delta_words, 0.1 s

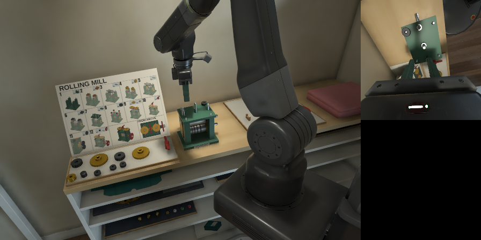R -15 424 804, 0 100 1, 5 1 -100, 34. Camera 629, -5 55 83, 100 9 0

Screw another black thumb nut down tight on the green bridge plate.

R left 46 down 15 near 25 ccw 16 open 3
